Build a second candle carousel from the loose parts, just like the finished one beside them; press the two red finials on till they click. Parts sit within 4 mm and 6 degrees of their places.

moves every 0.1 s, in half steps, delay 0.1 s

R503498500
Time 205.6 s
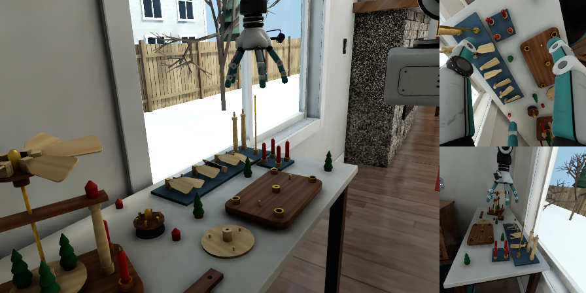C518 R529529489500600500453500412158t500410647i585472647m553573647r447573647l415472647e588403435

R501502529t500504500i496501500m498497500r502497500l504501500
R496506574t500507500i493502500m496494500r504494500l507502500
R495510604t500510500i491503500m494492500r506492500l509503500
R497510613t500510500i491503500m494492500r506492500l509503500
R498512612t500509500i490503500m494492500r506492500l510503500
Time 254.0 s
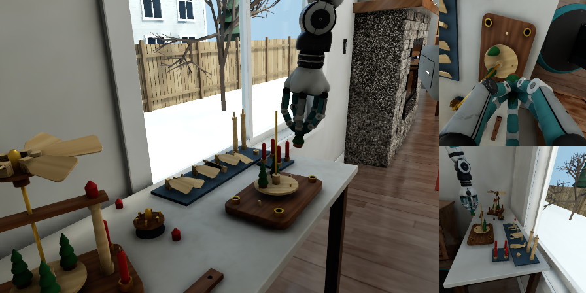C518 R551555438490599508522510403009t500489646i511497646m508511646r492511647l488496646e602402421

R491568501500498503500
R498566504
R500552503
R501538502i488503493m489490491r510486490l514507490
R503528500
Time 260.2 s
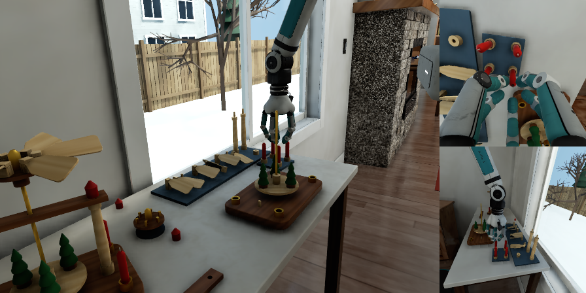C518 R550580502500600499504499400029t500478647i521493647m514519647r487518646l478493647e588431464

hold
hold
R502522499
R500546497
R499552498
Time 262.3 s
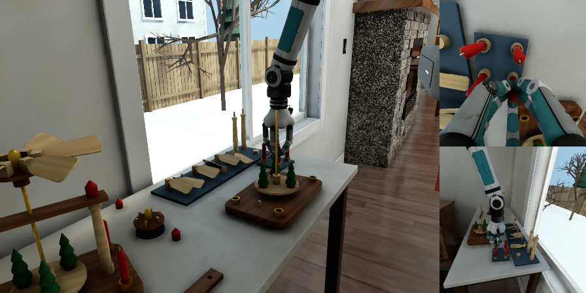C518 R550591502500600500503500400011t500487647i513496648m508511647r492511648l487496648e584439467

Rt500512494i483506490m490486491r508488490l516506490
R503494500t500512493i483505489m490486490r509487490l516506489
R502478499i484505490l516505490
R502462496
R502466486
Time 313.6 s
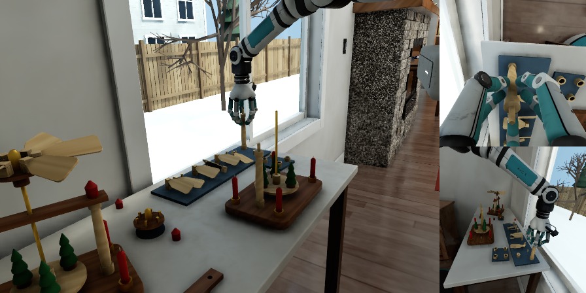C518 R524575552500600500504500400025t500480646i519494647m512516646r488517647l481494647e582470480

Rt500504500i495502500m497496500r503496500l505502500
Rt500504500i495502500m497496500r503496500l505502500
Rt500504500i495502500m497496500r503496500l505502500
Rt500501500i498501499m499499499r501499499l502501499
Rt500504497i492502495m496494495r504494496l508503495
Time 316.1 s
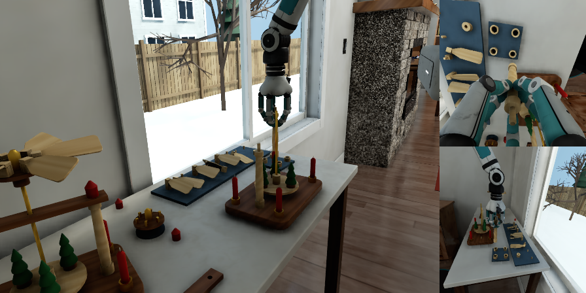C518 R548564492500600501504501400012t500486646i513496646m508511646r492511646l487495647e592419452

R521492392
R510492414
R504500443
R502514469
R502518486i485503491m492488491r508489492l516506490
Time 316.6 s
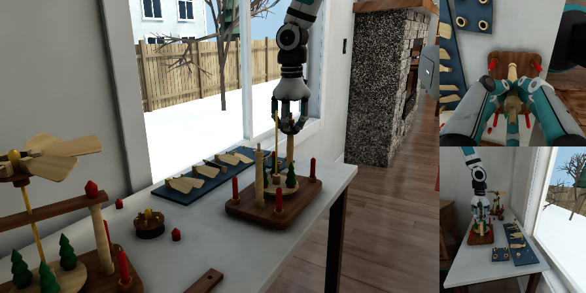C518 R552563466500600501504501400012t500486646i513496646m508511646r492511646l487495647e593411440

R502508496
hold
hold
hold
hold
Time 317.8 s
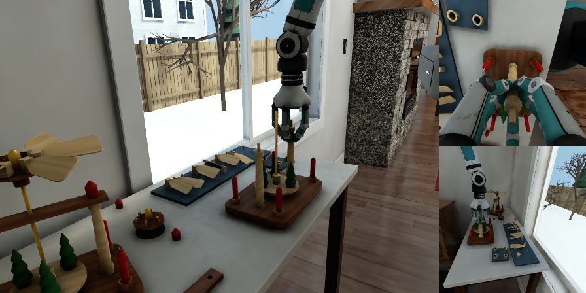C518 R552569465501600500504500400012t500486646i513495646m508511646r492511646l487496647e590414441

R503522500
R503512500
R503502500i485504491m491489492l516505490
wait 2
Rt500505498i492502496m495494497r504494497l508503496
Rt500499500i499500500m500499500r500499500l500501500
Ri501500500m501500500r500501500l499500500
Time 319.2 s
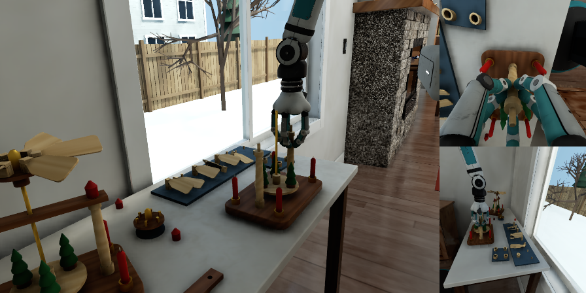C518 R552572465501600500504500400018t500482645i516495646m510513646r490514646l484495646e587417443

Ri506498500r496505501l494498500
Rm501502501
Rt500499500
R503480500
R503446500
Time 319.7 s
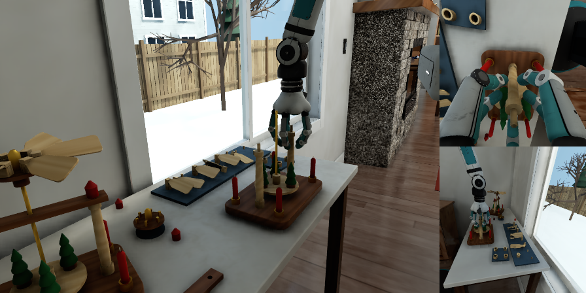C518 R552572465501600500504500400035t500474646i525492646m515521647r485521647l475492646e587417443

R503430500
R502438499
R502452496
R502460489
R502454472
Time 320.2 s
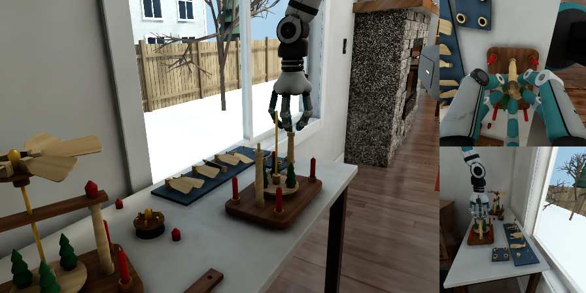C518 R552558465500600500504500400036t500474646i525492646m515521647r485521647l475492646e597408437

R503436449
R498428432
R490430424
R475448420
R455474419
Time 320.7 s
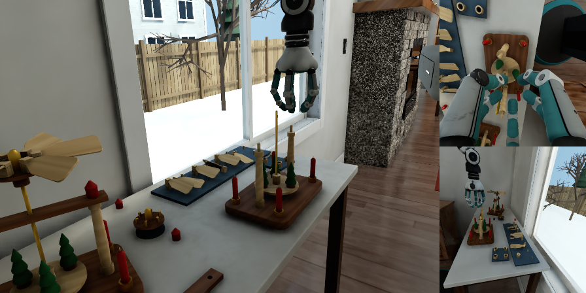C518 R551541450500600501504501400036t500474646i525492646m515521647r485521647l475492646e610399424

R441502427498502501500
R434526439
R435550458
R443574479
R459568495
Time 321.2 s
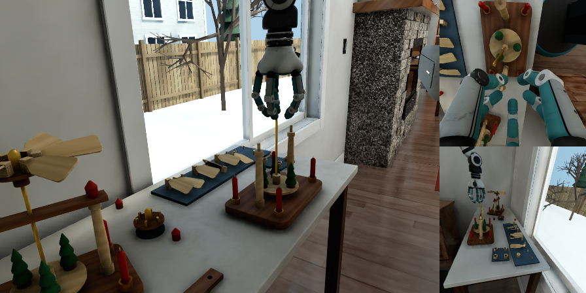C518 R536544431500600501503501400036t500474646i525492646m515521647r485521647l475492646e600403419

R483534500
hold
hold
hold
Rt500497501i505499502m502503501r498503501l496499502
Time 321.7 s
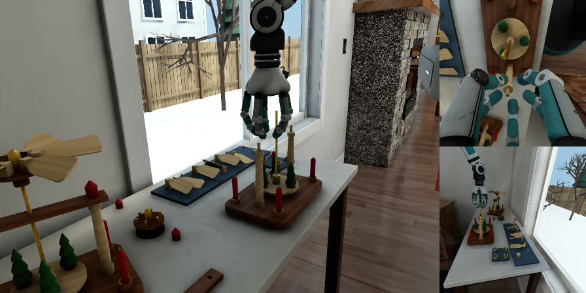C518 R530553430500600500503500400036t500474646i525492646m515521647r485521647l475492646e590408420

Rt500482506i520494505m511515505r489515505l480494505
Rt500459506i558481501m524533505r476533505l442481501
Rt500446500i577475485m532544500r468544500l423475485
Rt500457495i565479479m528538495r472538495l435479479
Rt500473493l463488480
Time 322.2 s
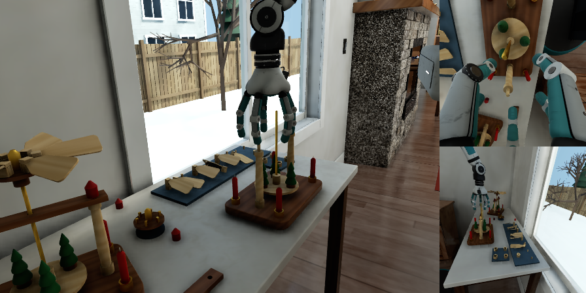C518 R530553430500600500503500400108t500436653i575476651m536549653r464550653l426476651e590408420

Rt500488496i515495489l484495488
Ri506498494
Rt500499500i503499497
Rt500501500i502499498
R489494481500512500500t500508500m498498500r502498500
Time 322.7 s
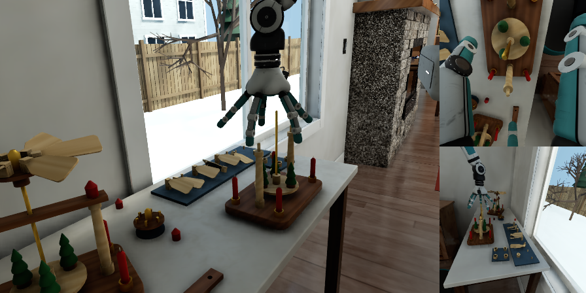C518 R530553430500600500503500400158t500409646i610464632m553572647r447572647l388464630e590408420

R463490445500534500500t500510500m496495500r504495500
R444488417500550500500t500512500i501500499m494492500r506492500
R441492410500554500500t500510500m494492500r506492500
R442502411498558501500t500507500m494492500r506491500
R441512414498562501500t500505500m494492500r506491500
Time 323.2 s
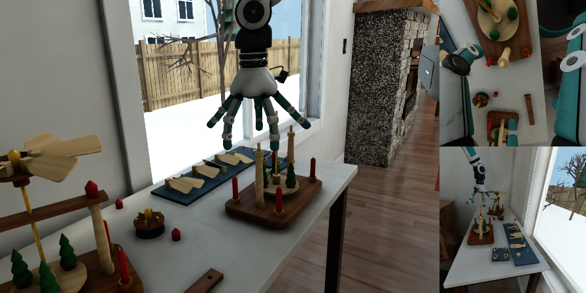C518 R519551415500600501471501404141t500423647i612464630m547564647r453564647l388464630e586411413

R444524417498564501500t500504500m494491500r506491500
R445536419498564501500t500505500m494491500r506491500
R445546423498568501500t500506500m494491500r507491500
R443550427500572503500t500507500m494491500r507491500
R443550427500574503500t500508500m493491500r507491500
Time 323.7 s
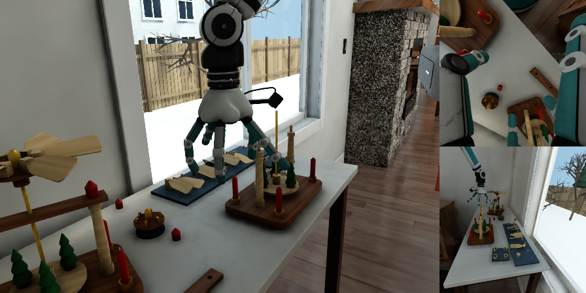C518 R503560392501600500421501439115t500431647i611464631m538552647r462551647l388464630e573423402

R445550426498576501500t500508500m493491500r507491500
R448550427498576501500t500508500m493491500r507491500
R451552424500576503500t500508500m493491500r507491500
R459556421500574503500t500508500m493490500r507490500
R464560422498570501500t500509500m493490500r507490500
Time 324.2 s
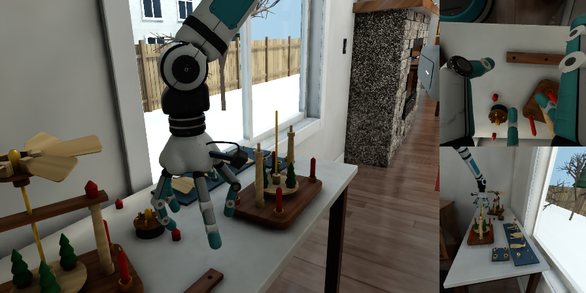C518 R488574371500600501400500506085t500444647i611464631m528539647r473538647l388464630e561443391

R467564426498566501500t500510500m493490500r507491500
R469568429500564503500t500511500m496495500r504495500
R480554448500548503500t500512499m497496499r503496499
R492524479498522501500t500512500
Rt500503499m497496499r503496499
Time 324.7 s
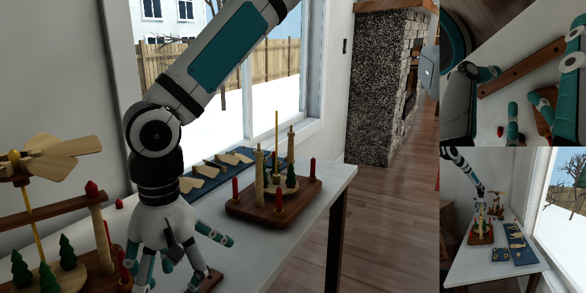C518 R479592351501600501420500561056t500459647i611464631m520527647r481527647l388464630e556468380

R502496503t500511495i499500500m492489495r507490495l502500502
Rt500502500i502499498m500500501r499500500l500500499
R503508500t500503500i502499498m499499500r500499500l500500499
R500524500t500509498i501500499m496495498r503495498l502501502
R500534500498498501500t500499501i503499497m502503500r498503501l498499499
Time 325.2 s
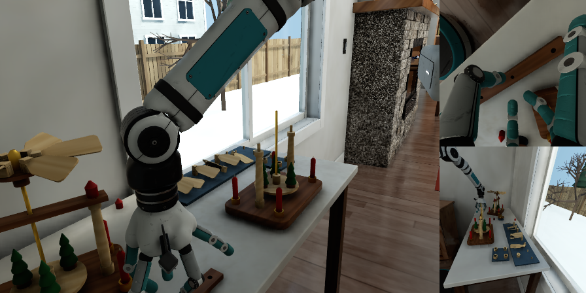C518 R479593350500600500422500562042t500468645i610464632m516523646r483522645l389464630e556470380

R501538502t500497502m503505502
R501534502
R503530500t500498501m502503501
R503520500i503499497m501501500
hold
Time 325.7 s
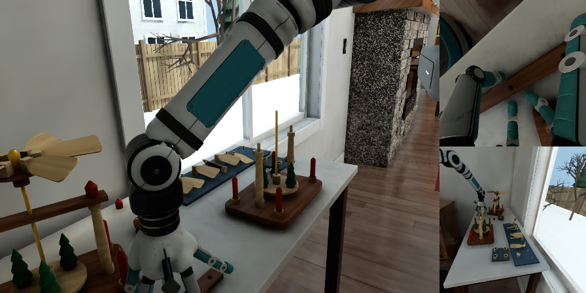C518 R478603350500600500421500562047t500468647i611464631m518526647r482525646l388464630e555479380

hold
hold
Rt500504500i501500499m498497500r502498500
Rt500505500m497496500r502497500
Rt500505500
Rt500505500m497496500r502497500
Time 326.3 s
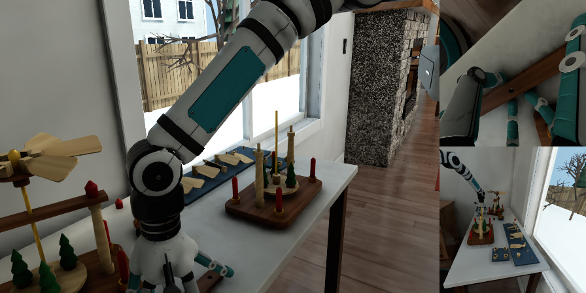C518 R478605350500600499421500562043t500471647i611464631m517524647r483524646l389464631e555480380

Rt500505500m497496500r502497500
Rt500505500m497496500r502497500
Rt500505500m497496500r503497500
Rt500500499m500499500r503497501
Rt500502499m499498499r500499500
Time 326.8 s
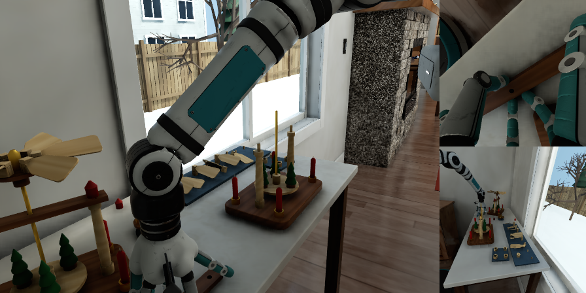C518 R478604350500600499421500562032t500476647i610464631m514520647r486520647l389464631e555480380

Rt500508496i501500499m496494496r502496497l500501500
R503500500t500515493i498500502m493490494r505492495l503501503
Rt500518491i495501504m492487493r507489494l506502505
R501490502i494502505r506489494l506502505
R501478502i494502505l506502505
R503474500i494502505l506502505
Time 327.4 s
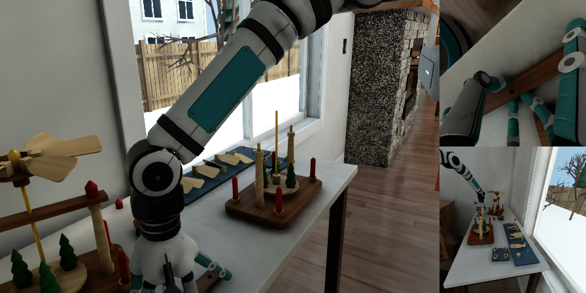C518 R478604350500600499421500562028t500478646i606465635m512519646r488519646l394466636e555480380

Rm495487493
R503494500
hold
hold
Rm495486494r504489495
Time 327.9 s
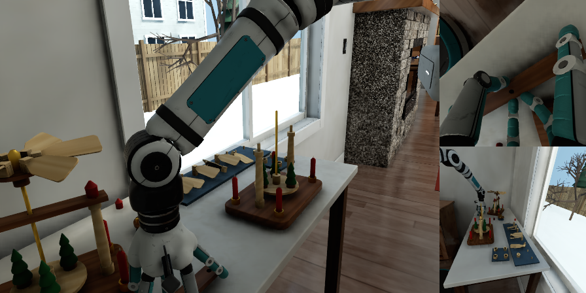C518 R478601350500600500421500562028t500478646i600467640m512519646r488519645l400468640e555477380

R505490507
R509458533
R511422561502500499500
R518412580
R524420589500500497500m496486493r503488495
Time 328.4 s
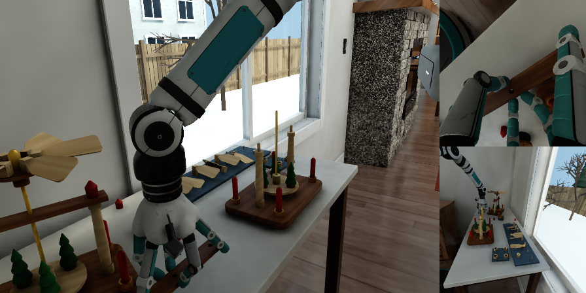C518 R480590359500600500421500562028t500478646i600467640m512519646r488519645l400468640e555466383

R529426592502500496500
R533430594
R539432593500502497500
R544430589500502497500
R547428587502502496500
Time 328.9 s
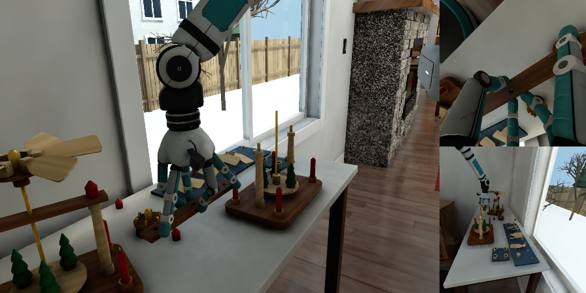C518 R488571385502600500422501562028t500478646i600467640m512518646r487518646l400468640e560441397

R549428586m497485493r503488494
R551428582
R554428582502502496500
R558428581
R560432580504500495500
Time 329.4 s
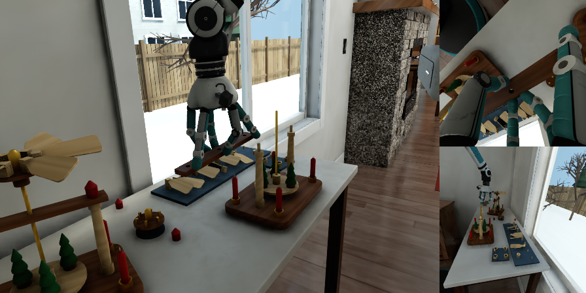C518 R502552408504600501423502563028t500478647i600467640m512518646r487518645l400468640e573422409

R565438581504500495500m497486493r502488495
R570446581503502493500
R577456580
R584468580502500496500
R584480577
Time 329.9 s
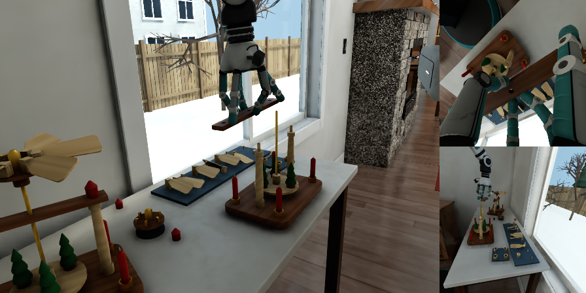C518 R520538430507600503423504564028t500478647i600467640m512518646r487518645l400468640e590408417

R579488569
R560496553500500497500
R539502534m498485494r501488495
R524512520
R515520511
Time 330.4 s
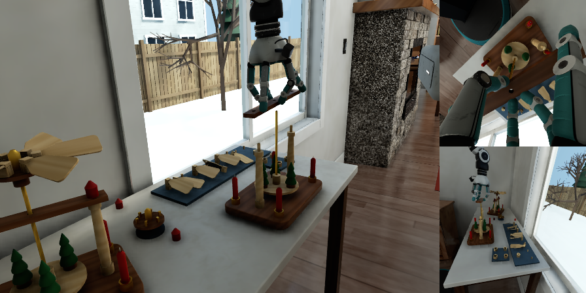C518 R536537445509600503423505564028t500478647i600467640m512518646r487518645l400468640e601403422

R509514506
hold
hold
R503498500506504505500
R504502499510504510500
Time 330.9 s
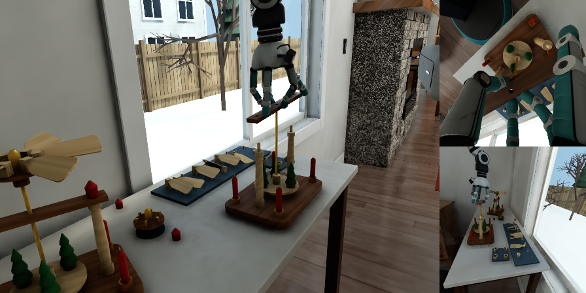C518 R537539446509600504423504564028t500478647i600467640m513518646r487518645l400468640e600403423

R504510499509502509500
R503518500
R501524502
R503522500m499485493r500488495
R503512500
